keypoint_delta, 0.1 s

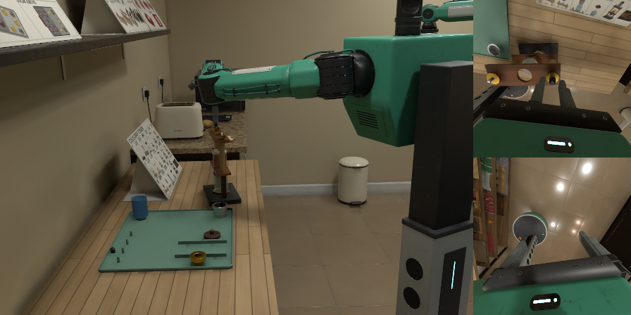R 754 206 1880, 0 100 0, 90 0 44, 110. L -99 392 1873, 0 100 0, 0 0 100, 28. Camera 1555, -1 29 96, 100 3 0

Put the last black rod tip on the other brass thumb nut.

R500500500500500499500500499 L495481490
